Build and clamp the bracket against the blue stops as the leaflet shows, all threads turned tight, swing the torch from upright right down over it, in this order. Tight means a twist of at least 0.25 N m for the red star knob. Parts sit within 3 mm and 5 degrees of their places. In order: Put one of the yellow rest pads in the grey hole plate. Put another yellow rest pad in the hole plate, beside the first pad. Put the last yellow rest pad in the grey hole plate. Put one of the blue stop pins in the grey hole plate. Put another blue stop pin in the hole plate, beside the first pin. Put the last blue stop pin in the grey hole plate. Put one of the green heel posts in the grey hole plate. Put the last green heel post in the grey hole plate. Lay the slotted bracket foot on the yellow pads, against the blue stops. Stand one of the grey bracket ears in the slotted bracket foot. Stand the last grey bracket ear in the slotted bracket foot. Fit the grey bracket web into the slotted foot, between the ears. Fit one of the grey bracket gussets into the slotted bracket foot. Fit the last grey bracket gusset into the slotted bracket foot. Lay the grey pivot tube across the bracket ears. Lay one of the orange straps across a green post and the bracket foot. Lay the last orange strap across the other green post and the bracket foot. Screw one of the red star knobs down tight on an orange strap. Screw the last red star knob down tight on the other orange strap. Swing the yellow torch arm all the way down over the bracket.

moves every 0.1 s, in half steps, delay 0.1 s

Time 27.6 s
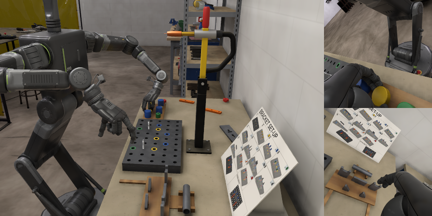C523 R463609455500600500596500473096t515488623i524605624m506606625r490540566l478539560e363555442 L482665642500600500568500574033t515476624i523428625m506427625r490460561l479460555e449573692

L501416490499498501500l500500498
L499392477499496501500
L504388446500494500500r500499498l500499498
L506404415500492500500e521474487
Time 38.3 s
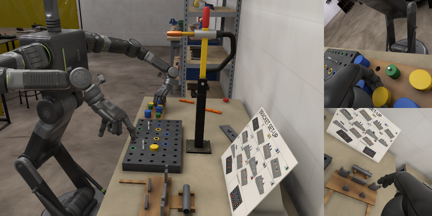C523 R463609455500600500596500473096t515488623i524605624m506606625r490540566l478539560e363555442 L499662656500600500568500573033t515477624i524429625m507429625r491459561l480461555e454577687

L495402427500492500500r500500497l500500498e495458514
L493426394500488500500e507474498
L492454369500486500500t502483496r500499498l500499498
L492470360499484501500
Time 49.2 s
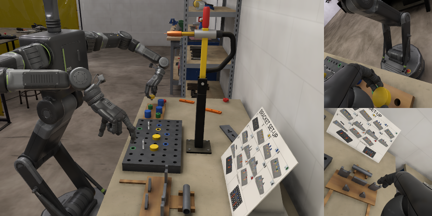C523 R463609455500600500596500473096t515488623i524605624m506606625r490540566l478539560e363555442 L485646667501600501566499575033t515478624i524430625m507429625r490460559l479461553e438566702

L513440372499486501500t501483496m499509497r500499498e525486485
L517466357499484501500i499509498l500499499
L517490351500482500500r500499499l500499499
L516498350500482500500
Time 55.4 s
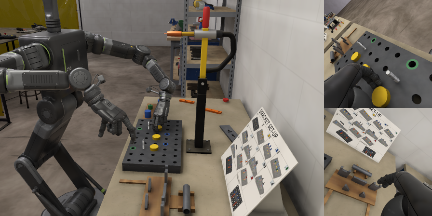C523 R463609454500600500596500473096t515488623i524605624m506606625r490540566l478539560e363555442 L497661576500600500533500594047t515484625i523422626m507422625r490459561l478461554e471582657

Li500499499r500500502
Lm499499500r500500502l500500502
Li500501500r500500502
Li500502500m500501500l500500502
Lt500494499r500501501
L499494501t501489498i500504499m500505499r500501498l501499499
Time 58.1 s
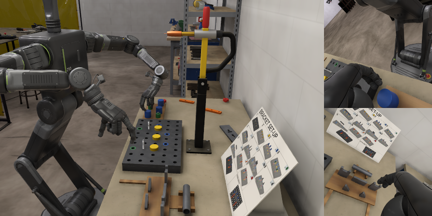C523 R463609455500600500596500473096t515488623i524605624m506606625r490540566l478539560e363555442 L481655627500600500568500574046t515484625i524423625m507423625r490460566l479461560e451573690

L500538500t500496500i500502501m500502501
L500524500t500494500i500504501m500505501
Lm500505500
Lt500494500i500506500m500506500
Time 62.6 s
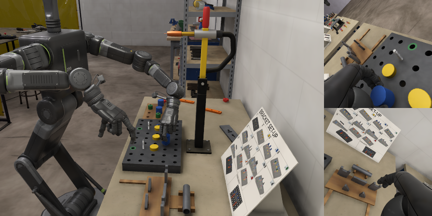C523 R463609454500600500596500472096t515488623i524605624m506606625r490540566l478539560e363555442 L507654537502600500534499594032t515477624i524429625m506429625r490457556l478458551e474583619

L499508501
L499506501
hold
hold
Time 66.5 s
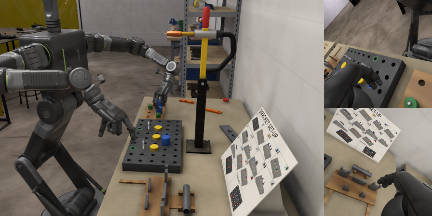C523 R463609455500600500596500473096t515488623i524605624m506606625r490540566l478539560e363555442 L499647619501600499561500579046t515484625i524423625m506422625r490460566l479461560e460573680

L492530602500510500500
L494522574500508500500
L497512538
L498504514501502501500
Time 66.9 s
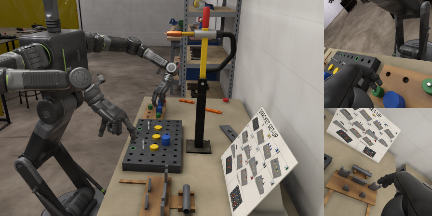C523 R463609455500600500596500473096t515488623i524605624m506606625r490540566l478539560e363555442 L498653640501600499567501574046t515484625i524423625m506422625r490460566l479461560e454574687

hold
hold
hold
hold
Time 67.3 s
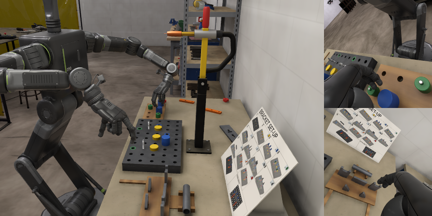C523 R463609455500600500596500473096t515488623i524605624m506606625r490540566l478539560e363555442 L497654641500600499568501574046t515484625i524423625m506422625r490460566l479461560e455575687

hold
L499498499
hold
hold
L500498500
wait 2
L499514501
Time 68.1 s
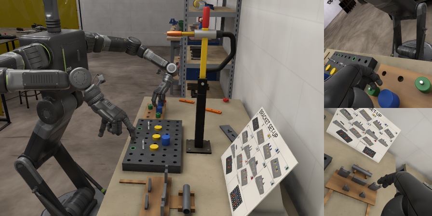C523 R463609455500600500596500473096t515488623i524605624m506606625r490540566l478539560e363555442 L497654640500600499568500574046t515484625i524423625m506422625r490460566l479461560e455575687

L499528501
L499538501
L499534501t500497500i500503500m500503500
L499522501501500499500t500495500i500505500m500505500
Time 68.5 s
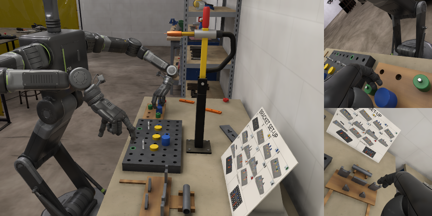C523 R463609455500600500596500473096t515488623i524605624m506606625r490540566l478539560e363555442 L497658641500600499568501574046t515484625i524423625m506422625r490460566l479461560e455577685

Lt500495500m500505500
Lt500495500i500505500m500505500
Lt500495500i500505500m500505500
Lm500500499
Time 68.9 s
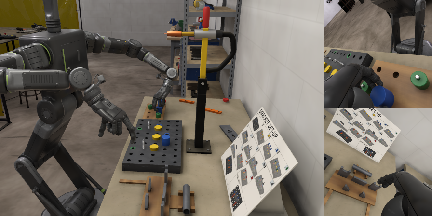C523 R463609455500600500596500473096t515488623i524605624m506606625r490540566l478539560e363555442 L497661641500600500568500574037t515479625i524428625m506427625r490460566l479461560e456578685

Lt500496499i499502500m500502499
Lt501488497i499505499m500506498r500499498l500500498
Lt501483496i498508498m500509498r500500497l501500497
Lt501487497i499507498m500507498
L500494500t501486497i499508498m500508498r500500497l501500497
L500478500r500500497
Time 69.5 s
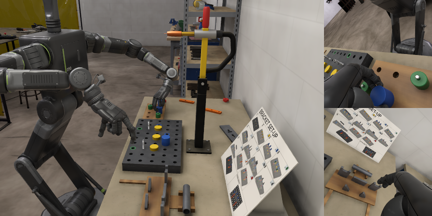C523 R463609455500600500596500473096t515488623i524605624m506606625r490540566l478539560e363555442 L497661641500600500568500574033t515477624i524429625m506428625r490460563l479461557e456578685

L500454497l500500497e499474510
L500420486500498500500t501483496i499509498m500509497r500500497
L502398466500496500500t501481495i499510498m500510497l500500498
L506410429500490500500t501480495r500499497l500499498
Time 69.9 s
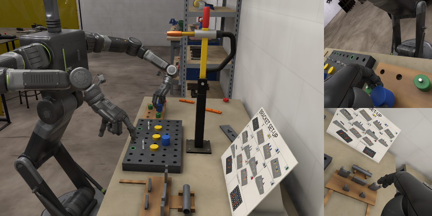C523 R464609455500600500596500473096t515488623i524605624m506606625r490540566l478539560e363555442 L498652639500600500567500574033t515477624i524430625m506429625r491460560l479461554e455572687

L511440398500484500500
L513474372499482501500e541502451
L516492367499480501500m499510497r499499499l500499499e546506439
L516502364500480500500e548508432
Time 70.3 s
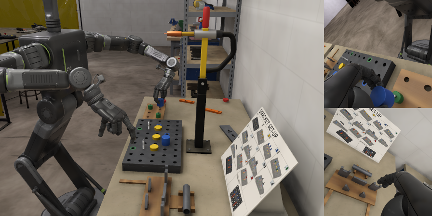C523 R463609455500600500596500472096t515488623i524605624m506606625r490540566l478539560e363555442 L500642620500600500560500580032t515477624i524430625m507429625r491459558l479460552e461572680

L516502364500480500500e545514427
L514502362499480499500t502480495r500499499l500499499e542516421
L513500364499480499500e539512415
L513502367499480499500e537512408
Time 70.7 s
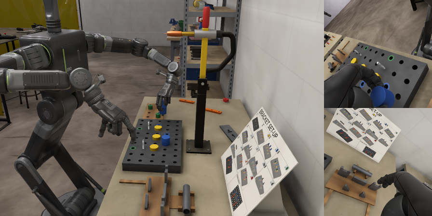C523 R463609455500600500596500472096t515488623i524605624m506606625r490540566l478539560e363555442 L504643597499600500550500587032t515477624i524430625m506429625r490459557l478459552e468574669

L515504368499480499500e531510409
L515504374499480499500e527512404
L512508388500482497500e519510413
L509518426e509514435
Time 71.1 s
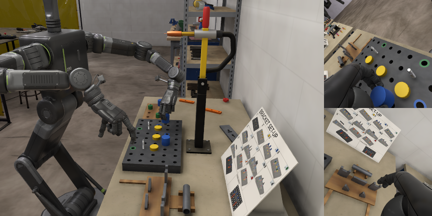C523 R463609454500600500596500472096t515488623i524605624m506606625r490540566l478539560e363555442 L507645572499600500538500592032t515477624i524430625m506429625r490458556l478458551e474576652

L503532465499494499500e503520459
L501526496
hold
hold
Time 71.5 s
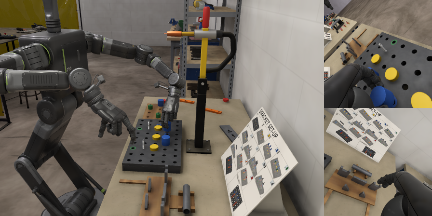C523 R463609454500600500596500472096t515488623i524605624m506606625r490540566l478539560e363555442 L508650562500600500533500594032t515477624i524430625m506429625r490458556l478458551e475579642

hold
hold
hold
hold
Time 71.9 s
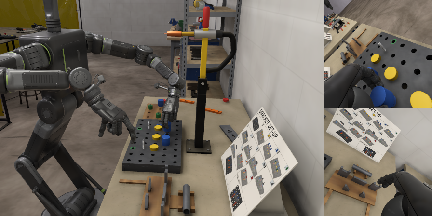C523 R463609454500600500596500473096t515488623i524605624m506606625r490540566l478539560e363555442 L508650562500600500533500594032t515477624i524430625m506429625r490458556l478458551e475579643

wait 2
L497496503500500497500
L496498504498500496500
L496500504497500494500
L497504506
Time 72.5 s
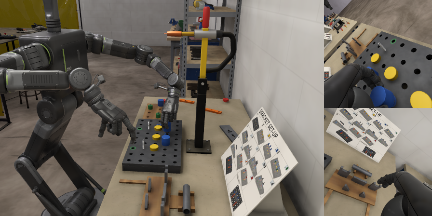C523 R463609454500600500596500473096t515488623i524605624m506606625r490540566l478539560e363555442 L508650562502600500533500594032t515477624i524430625m506429625r490458556l478458551e475579643

L499508504
L497510503
L499508501
L499506501i498511498r500499499
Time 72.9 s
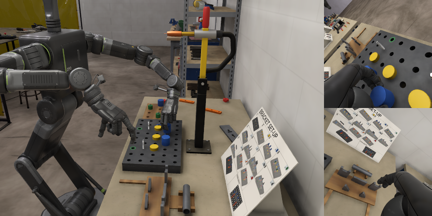C523 R463609454500600500596500473096t515488623i524605624m506606625r490540566l478539560e363555442 L508653562503600499533500594032t515477624i524430625m506429625r490458556l478458551e475581644

L499506501
L497508503
L499508501
L499508501
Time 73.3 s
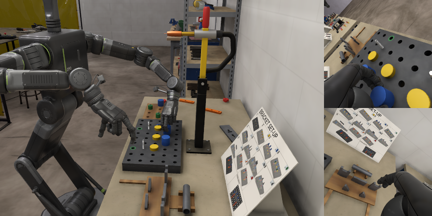C523 R463609454500600500596500473096t515488623i524605624m506606625r490540566l478539560e363555442 L508655562503600499533500594032t515477624i524430626m506429625r490457556l478458551e474582643

L499506501
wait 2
L499502504t501485497i499508498m500507498
Lt500495499i500503499m500503499
Lt500501500i500499500m500499500
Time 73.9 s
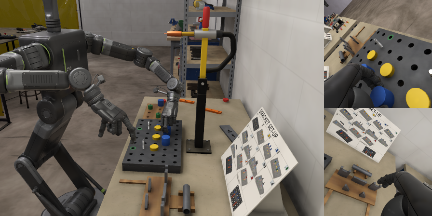C523 R463609454500600500596500473096t515488623i524605624m506606625r490540566l478539560e363555442 L508656562503600498533501594032t515477624i524430626m506429625r490457556l478458551e474583643

Lt500501500
Lt500502500i500498500m500498500
Lt500502500i500498500m500498500
L499498501t500505500i500493500m500494500r500501501l500501501
Lm500494500r500501502
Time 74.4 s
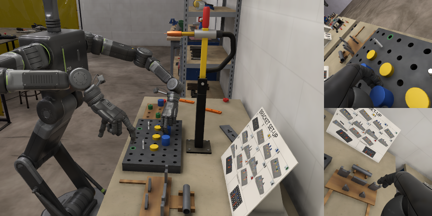C523 R463609454500600500596500472096t515488623i524605624m506606625r490540566l478539560e363555442 L508657562503600499533500594038t515480625i524427626m506427626r490457556l478458551e474583643

Li500496500m500496500r500501505l501502505
Lm501500500r500501504l501501504
Lr500501507
Li500501500l500501505
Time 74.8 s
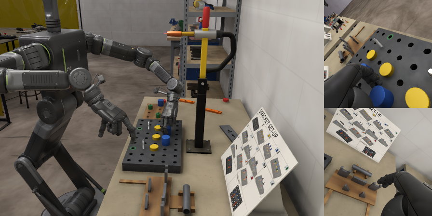C523 R463609454500600500596500473096t515488623i524605624m506606625r490540566l478539560e363555442 L508657562503600499533500594047t515484625i524422626m506422626r490459560l479460555e474583643

Lr500501505
Lr500500502
Lr500500501
hold
